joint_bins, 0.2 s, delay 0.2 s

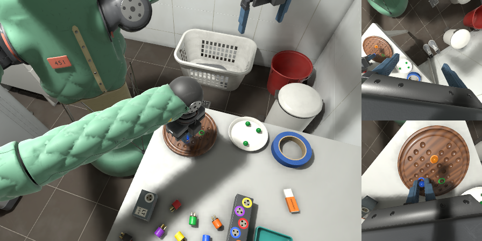R joints 103 2 -95 106 101 -82 78, 535 269 44, 0 0 -100, -40 91 0, 14. L joints 38 127 -21 128 126 -89 18, 391 557 265, 0 0 -100, 0 100 0, 110. Torso joints 446. Camera 848 158 687, -50 15 -85, 36 93 -4

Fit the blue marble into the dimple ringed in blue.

127 128 127 128 127 129 127 23 128 128 128 128 128 128 128 255 128
